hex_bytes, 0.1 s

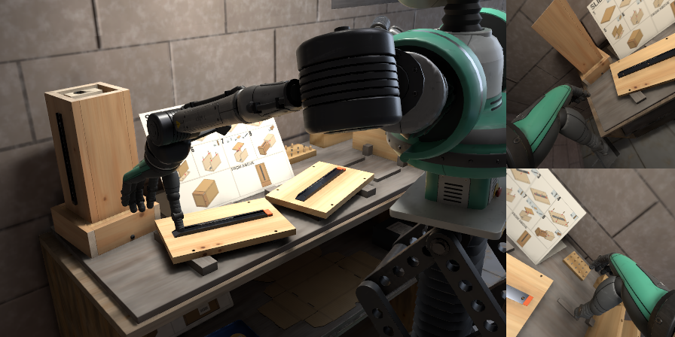R 253 363 1456, 0 100 1, -81 -1 59, 86, tips 15 -5 124, 21 94 125, 4 98 125, -12 98 122, -28 99 105. L -176 414 792, 1 100 0, 64 -1 -77, 96, tips 15 12 123, 21 -106 124, 4 -106 125, -13 -107 122, -28 -104 102. Base. Camera 1454, -1 38 92, 100 3 0

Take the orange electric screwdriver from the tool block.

7368A18097F780084A4E480283A80680081A7FE8007BA7F98007C77FF7FF7E2816800800800800800800000800800800800800800800800800800800800800800800800800800
